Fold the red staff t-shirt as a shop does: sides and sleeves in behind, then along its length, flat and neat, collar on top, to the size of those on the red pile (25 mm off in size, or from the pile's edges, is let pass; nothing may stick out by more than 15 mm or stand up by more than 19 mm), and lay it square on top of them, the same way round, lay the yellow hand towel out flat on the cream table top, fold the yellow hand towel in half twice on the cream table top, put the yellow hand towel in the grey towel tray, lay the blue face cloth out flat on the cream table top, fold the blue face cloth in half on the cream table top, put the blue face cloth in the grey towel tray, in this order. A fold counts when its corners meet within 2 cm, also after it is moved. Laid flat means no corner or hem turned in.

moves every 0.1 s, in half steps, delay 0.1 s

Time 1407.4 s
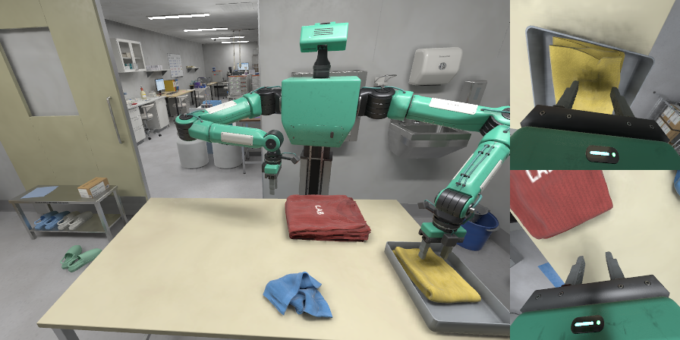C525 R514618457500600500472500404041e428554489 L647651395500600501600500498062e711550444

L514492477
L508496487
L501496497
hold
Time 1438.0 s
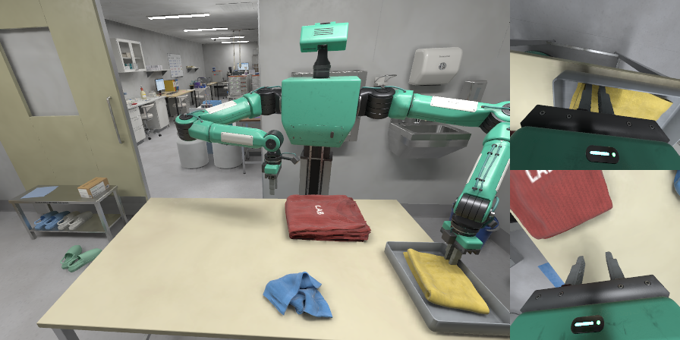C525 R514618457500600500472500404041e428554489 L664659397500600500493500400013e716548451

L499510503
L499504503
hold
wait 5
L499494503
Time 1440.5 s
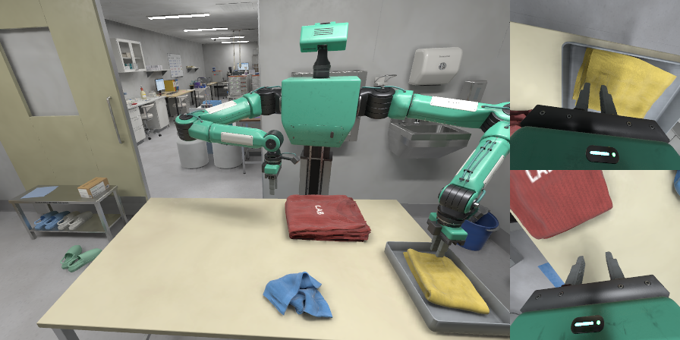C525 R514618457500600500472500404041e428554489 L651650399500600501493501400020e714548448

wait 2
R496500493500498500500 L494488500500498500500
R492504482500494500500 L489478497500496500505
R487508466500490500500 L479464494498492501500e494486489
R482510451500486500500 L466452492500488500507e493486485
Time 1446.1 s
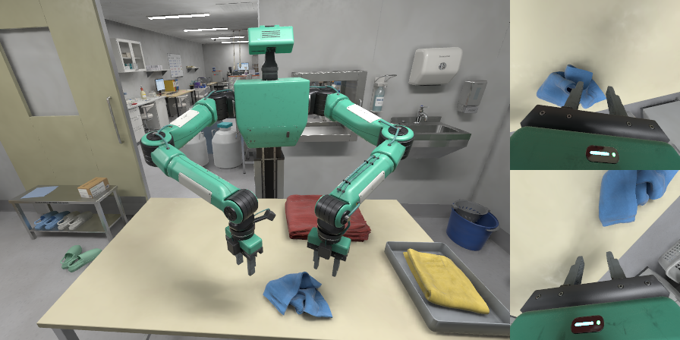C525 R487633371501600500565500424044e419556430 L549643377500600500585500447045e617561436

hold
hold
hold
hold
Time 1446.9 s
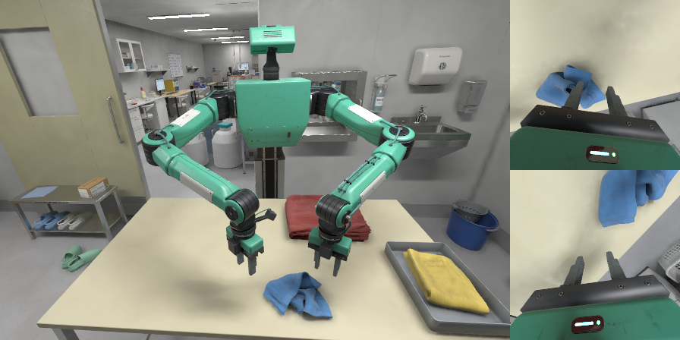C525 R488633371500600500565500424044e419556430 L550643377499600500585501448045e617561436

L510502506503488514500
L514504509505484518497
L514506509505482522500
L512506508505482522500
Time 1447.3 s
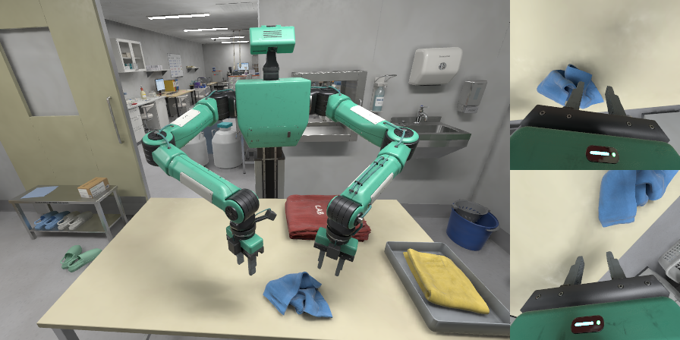C525 R488633371500600500565500424044e419556430 L552643378488599502589511456042e622563439

L510506508507482524500
L508506506507482524497
L506508506505482522500
L506508506505482522500
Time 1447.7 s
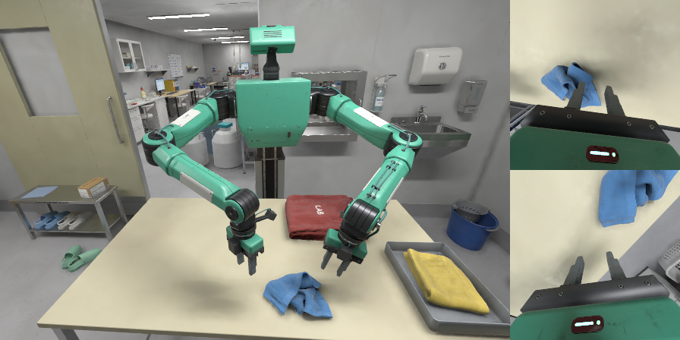C525 R488633371500600500565500424044e419556430 L554645379470595504591530470039e629568444

L502506506505482524500
L502508506505482524500
L500508504505482522500
L500510502505482522496e507524516
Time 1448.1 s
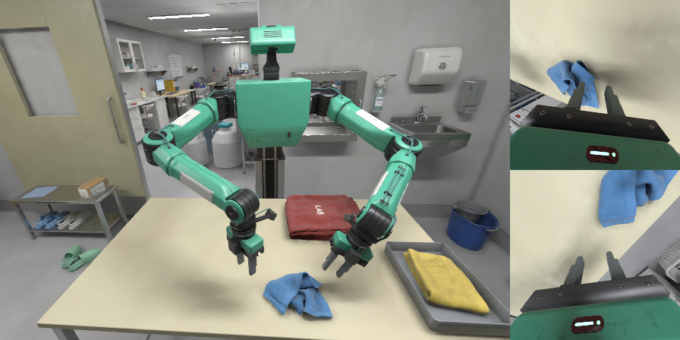C525 R488633371500600500565500424044e419556430 L554647380453588503587546483039e634574450

L498510502507482524500e507524518
L498508504507482524500
L498510502505482522500
L494514502503484522497
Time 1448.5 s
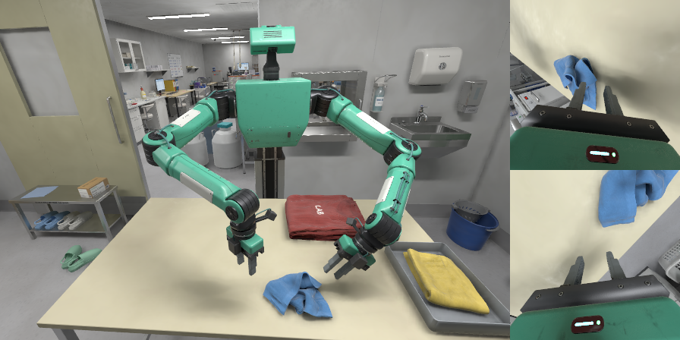C525 R488633371500600500565500424044e419556430 L554650380437578499578563500035e637581456

L484526501501490524500
L478534501499496524500
L478530501499500518500
L484518501500500512500
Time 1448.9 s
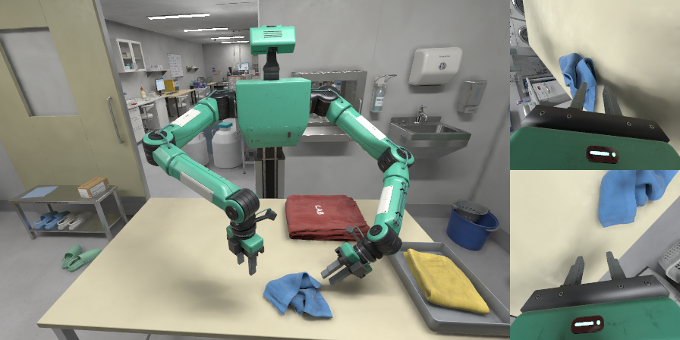C525 R488633371500600500565500424044e419556430 L550657379425566496566575503032e633590460

L490506504
hold
L500498502
hold
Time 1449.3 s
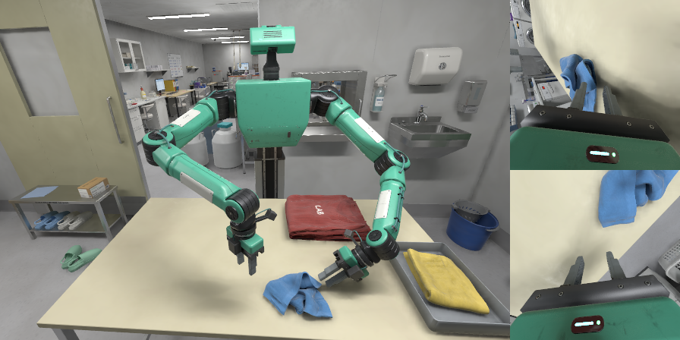C525 R488633371500600500565500424044e419556430 L549658380423564496564577503032e632592460

L498498502
L490500502
L482502501500502498496
L478502501
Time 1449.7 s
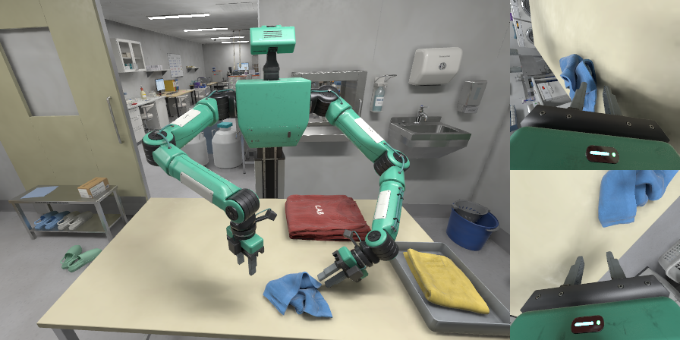C525 R488633371500600500565500424044e419556430 L548658379423564496564577503031e632592460

L476502499
L478502501
L482500501500500500492
L488498502
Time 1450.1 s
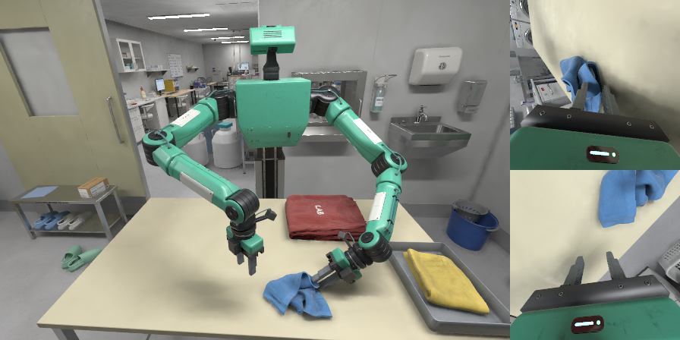C525 R488633371500600500565500424044e419556430 L543659379424565497565576503020e629593458

hold
hold
L500498502500500500492
hold
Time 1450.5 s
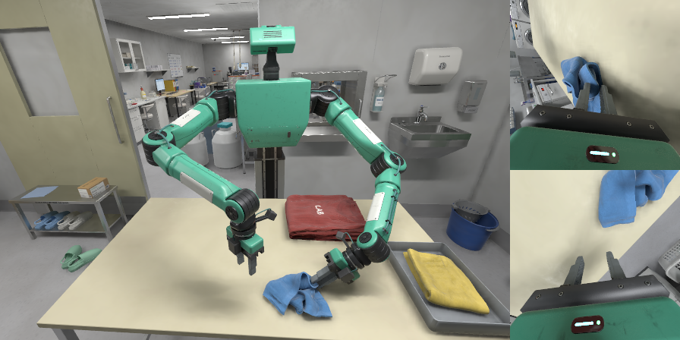C525 R488633371500600500565500424044e419556430 L542659379424565497565576503012e628593458

L498498502
hold
L498498504500500500494
L500498504500500500494
L500498502
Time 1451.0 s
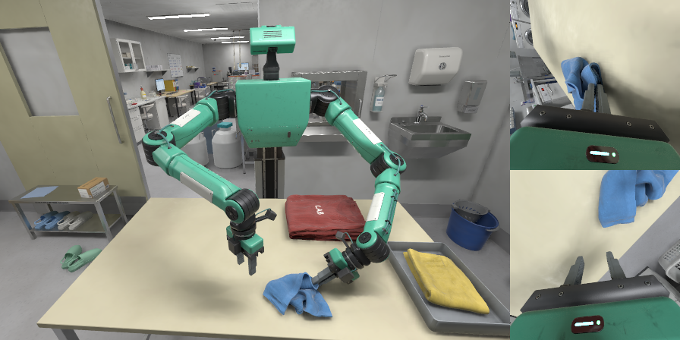C525 R488633371500600500565500424044e419556430 L542659379424565497565576503005e628593457

hold
L498496502
hold
hold
hold
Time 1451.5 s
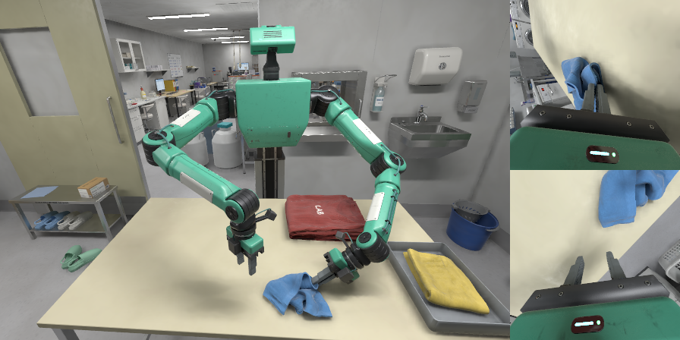C525 R488633371500600500565500424044e419556430 L542659379424565497565576503005e628593457

hold
hold
hold
L500498502
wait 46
R496498504 L500494502
R492496506500502498500 L500492502498502498500
R488496510500504496500 L502486502498504494500e499482486
R481494513500506494500 L502478504498506492500
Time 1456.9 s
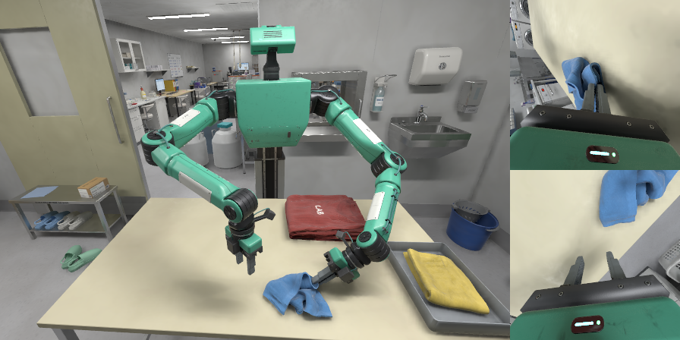C525 R486632372502600500564499423044e416556431 L542658379425566498566575501005e628591457

R473492515500510494500 L502468504498508490500
R467492519500512492500 L502464506500512488500
R463490523502512490500 L502454504501514484500
R459488524502514488500 L504448506499516482500
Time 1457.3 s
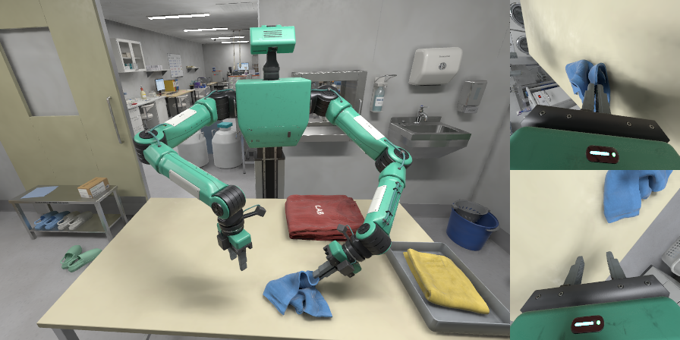C525 R479631376508600501558496418044e407556436 L543650380432573503573569496005e630584453

R459488526502516488500 L504442506499516482500
R461490527502516488500 L504444506499516482500
R467490521500512490500 L502452506497520484500e491456474
R475492517500510492500 L500458506493522486500
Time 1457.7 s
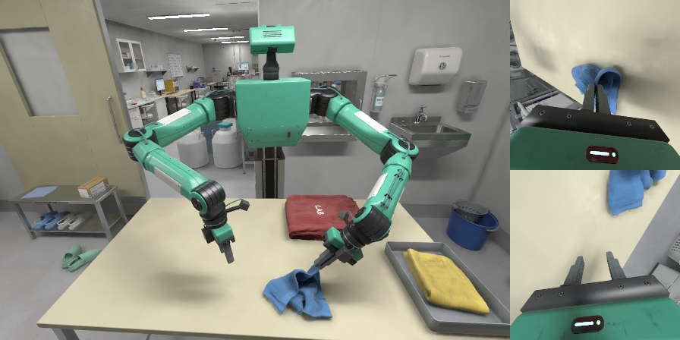C525 R472629380516599501548493413044e398556442 L543640380441581509579559486005e630577449

R479492515502510492500 L498462506492522488500
R481492515502510492500 L496462508494524488500
R481490515500510494500 L492460510494524488500
R481492515500510494500 L490460510492522488500
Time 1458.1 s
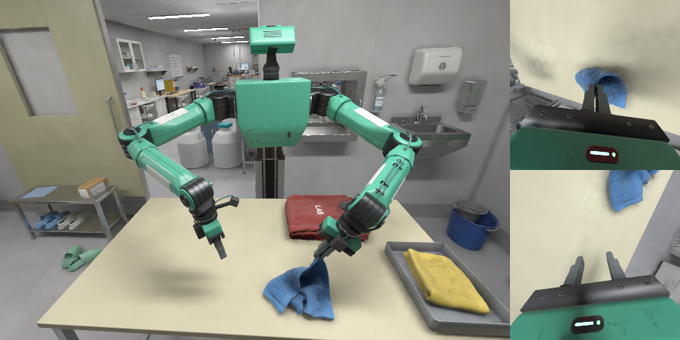C525 R467628383522598500541491409044e391556447 L543632382452586515581550469004e629569445

R483492515500508492500 L490460510492522488500
R483492515502508492500 L490460510493524486500
R485490515502510492500 L488460512495524486500
R485490515500510494500 L486458509492522488500
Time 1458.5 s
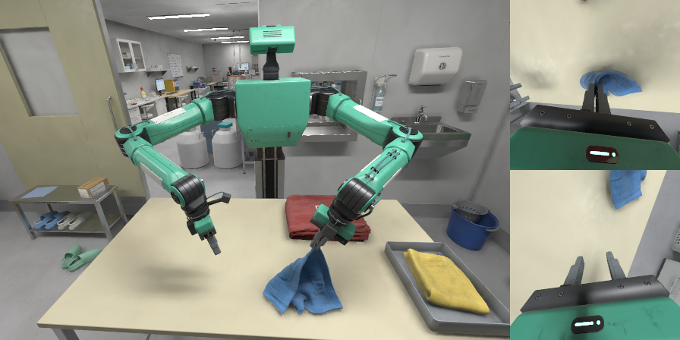C525 R463626386527596499534490407044e385556452 L540623383464592517578540453004e626563441

R485492515500508494500 L486458511492522490500e479466481
R489492516502508492500 L486460511494524488500
R487492516502508492500 L488460510494524488500
R487492516502508494500 L488460510492522488500
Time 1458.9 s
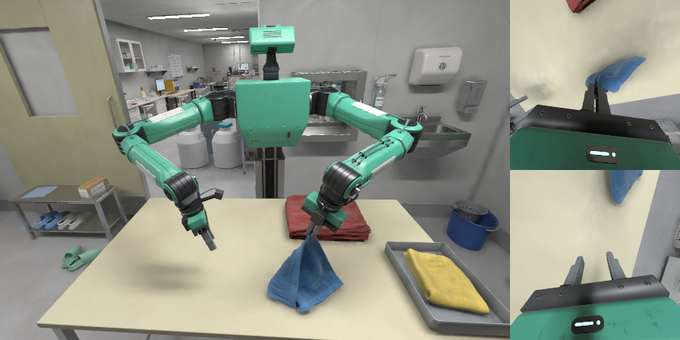C525 R459625389533594498526489404044e380556458 L536614385477596518571529436004e620554436

R489490516504508494500 L490462512492522488500
R489488516504508492500 L488460512492524490500
R487488518504510490500 L488456512492524492500
R485488519504512490500 L485450513492524494500
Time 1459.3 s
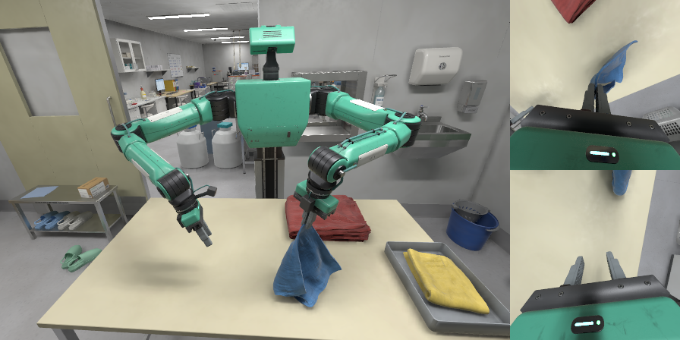C525 R457623393538592498519490402044e376556463 L534605387487598515560520423004e616547434

R485488521504512490500 L481448515492524498500e484466491
R487486522504510490500 L483450515492526498500
R489486520506510490500 L483450515492526496500
R489486520506512490500 L483450515492524496500
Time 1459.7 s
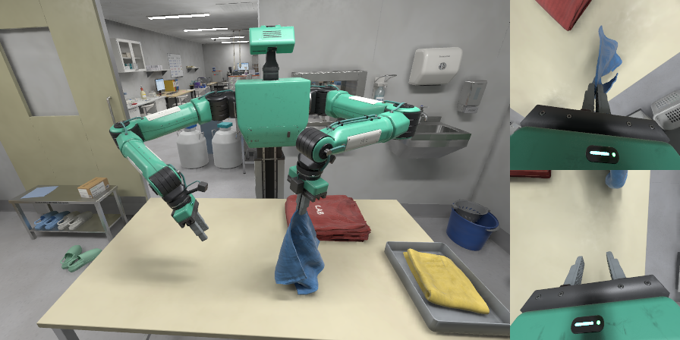C525 R453620396544590498511492401044e372555468 L530595390492599511546514413004e614542432

R489486520504512490500 L483452517492524498500
R489486522504512490500 L483452517492526498500
R491486522504510490500 L483454517492526498500
R493486518504510490500 L483456517492524498500
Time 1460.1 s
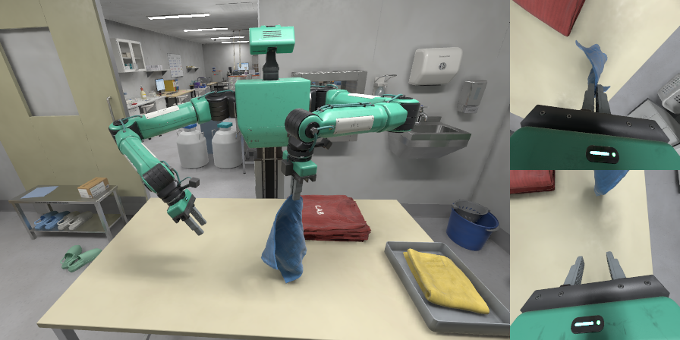C525 R451618400551586497501496400044e368554474 L526585393496600506529507405004e611536431

R495488516504510492500 L487462516494520498500
R497490514504508494500 L489466514494518498500
R500490512504506494500 L492474512494514498500e486476497
R500492510502504496500 L494480510496510498500
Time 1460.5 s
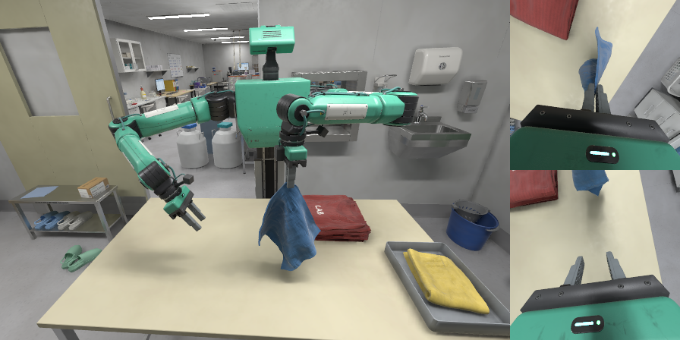C525 R449616403556583496495499400044e366553479 L522577395499600502514502401004e609531431

R500494508500502498500 L498486508498506500500
R502496504500502498500 L500490506500504500500
hold
L502498502500502500500
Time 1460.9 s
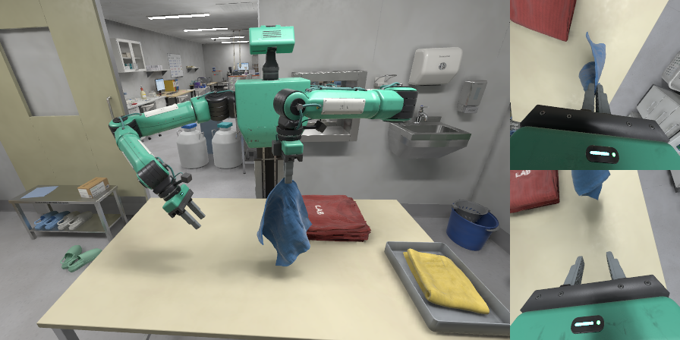C525 R449615404557582496493500400044e365553481 L521575396500600501510501401004e608528431

hold
hold
R502496504
hold
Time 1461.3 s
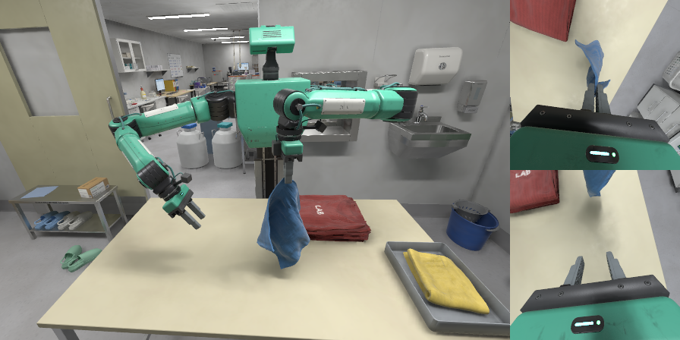C525 R449615404557582496493500400044e365553481 L521575396500600501509501400004e608528431

hold
L504498504
hold
R502498502
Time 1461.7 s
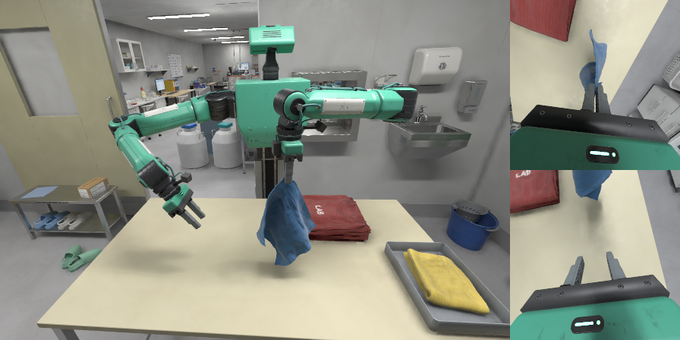C525 R449615404557582496493500400044e365553481 L521575397500600501509501400004e608528431

hold
hold
hold
hold
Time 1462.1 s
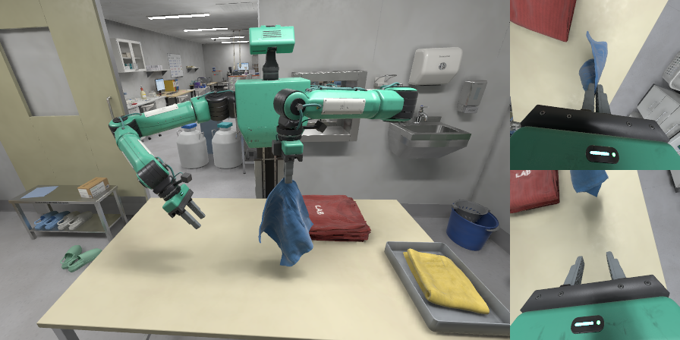C525 R449615404557582496493500400044e365553481 L521575397500600501509501400004e608528431

hold
hold
hold
hold
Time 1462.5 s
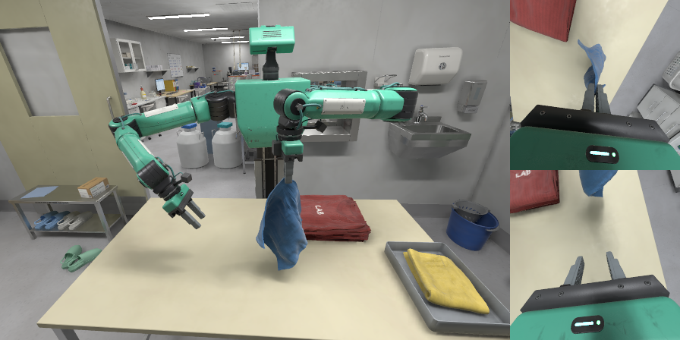C525 R449615404557582496493500400044e365553481 L521575397500600501509501400004e608528431

hold
hold
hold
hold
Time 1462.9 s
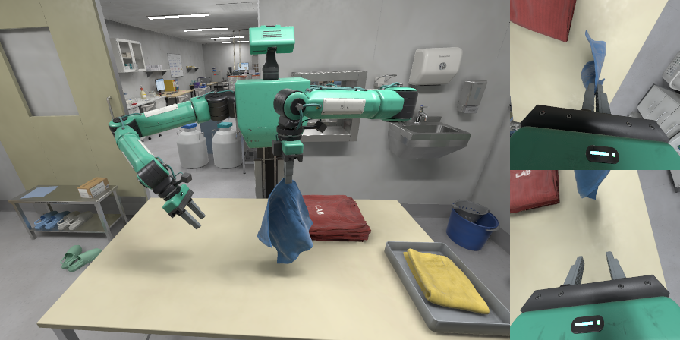C525 R449615404557582496493500400044e365553481 L521575397500600501509501400004e608528431

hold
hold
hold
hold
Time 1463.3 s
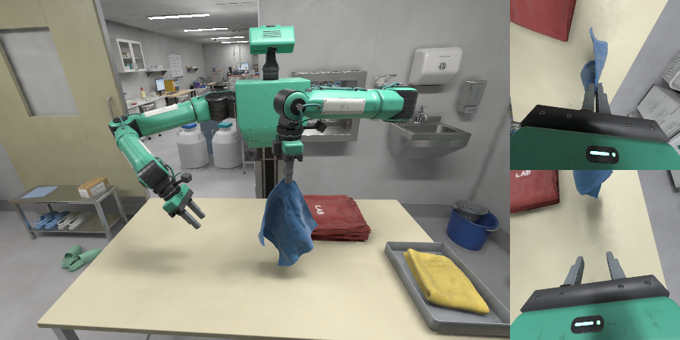C525 R449615404557582496493500400044e365553481 L521575397500600501509501400004e608528431

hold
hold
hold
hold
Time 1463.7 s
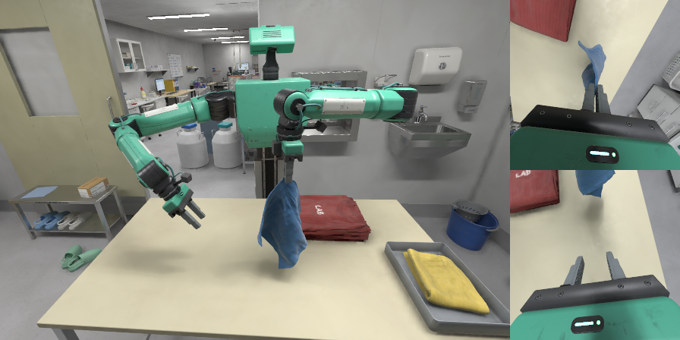C525 R449615404557582496493500400044e365553481 L521575397500600501509501400004e608528431

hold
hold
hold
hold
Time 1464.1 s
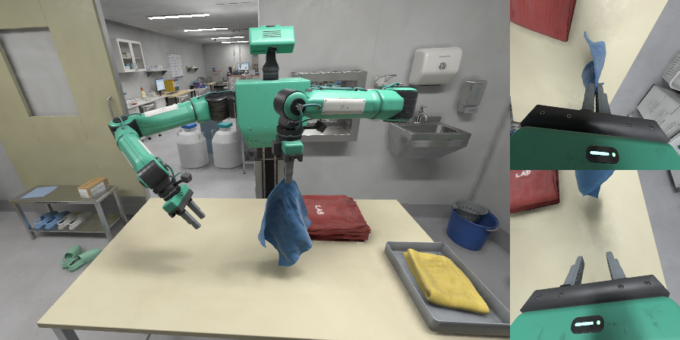C525 R449615404557582496493500400044e365553481 L521575397500600501509501400004e608528431

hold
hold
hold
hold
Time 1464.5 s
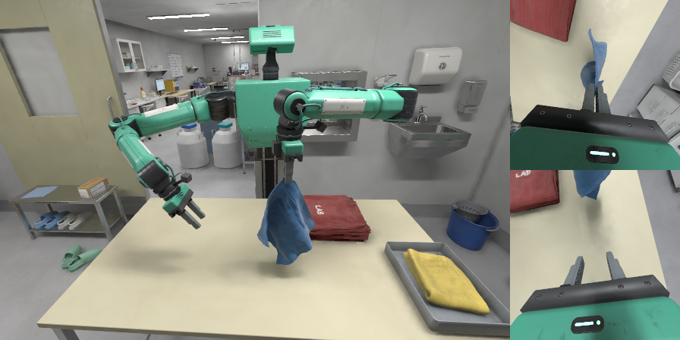C525 R449615404557582496493500400044e365553481 L521575397500600501509501400004e608528431

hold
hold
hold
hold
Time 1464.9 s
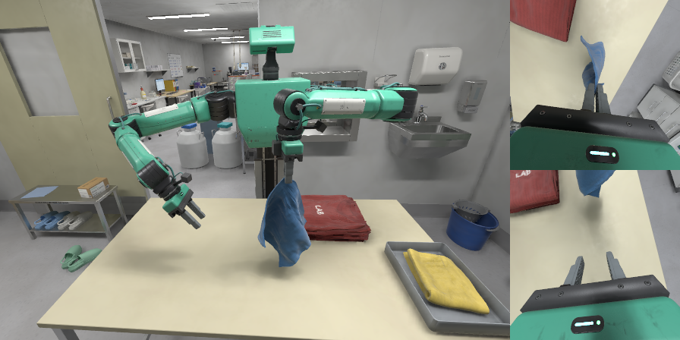C525 R449615404557582496493500400044e365553481 L521575397500600501509501400004e608528431

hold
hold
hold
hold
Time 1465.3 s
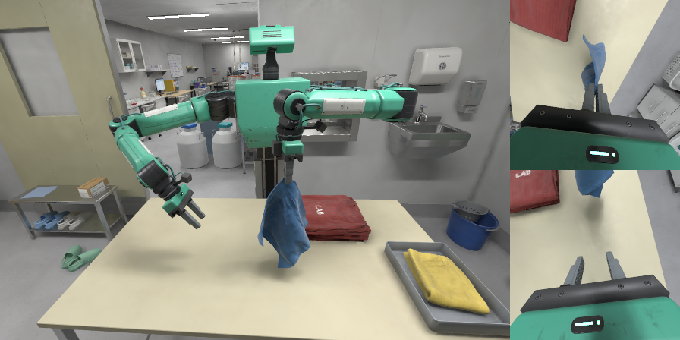C525 R449615404557582496493500400044e365553481 L521575397500600501509501400004e608528431

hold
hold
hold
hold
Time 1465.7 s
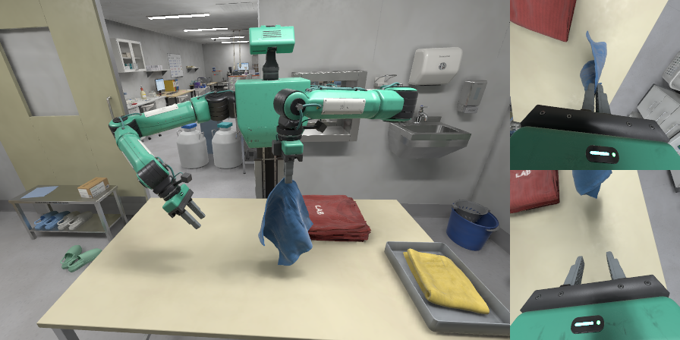C525 R449615404557582496493500400044e365553481 L521575397500600501509501400004e608528431

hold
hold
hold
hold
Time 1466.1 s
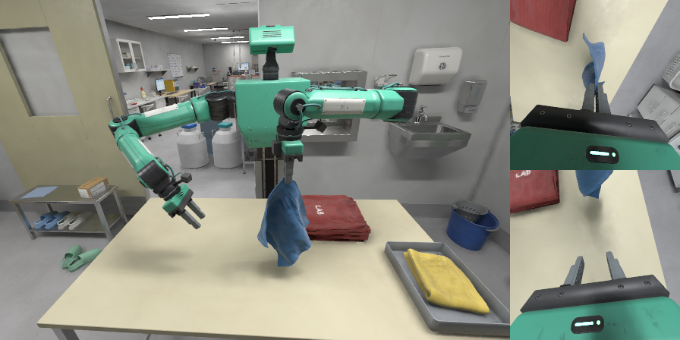C525 R449615404557582496493500400044e365553481 L521575397500600501509501400004e608528431

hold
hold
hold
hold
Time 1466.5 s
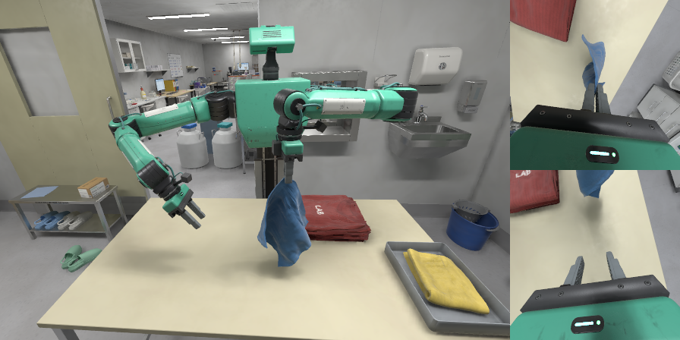C525 R449615404557582496493500400044e365553481 L521575397500600501509501400004e608528431

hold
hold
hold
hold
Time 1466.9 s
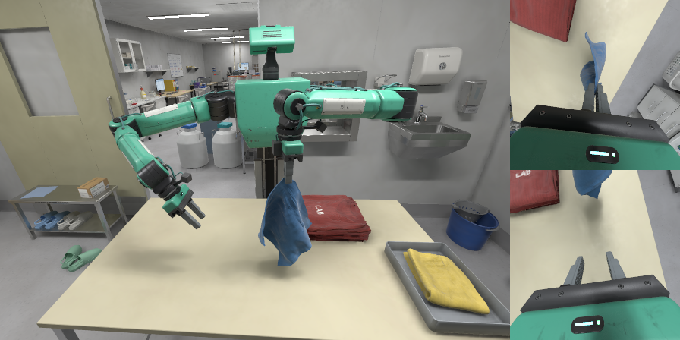C525 R449615404557582496493500400044e365553481 L521575397500600501509501400004e608528431

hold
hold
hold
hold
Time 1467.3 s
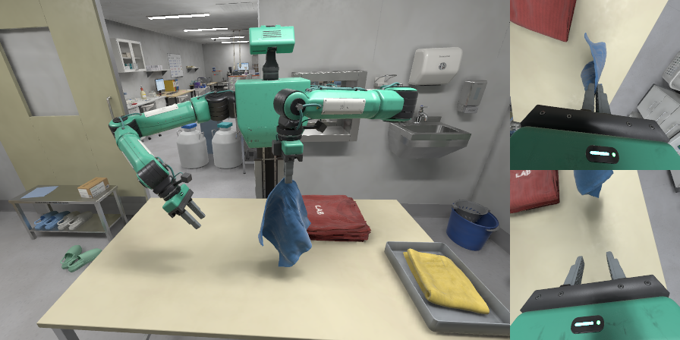C525 R449615404557582496493500400044e365553481 L521575397500600501509501400004e608528431

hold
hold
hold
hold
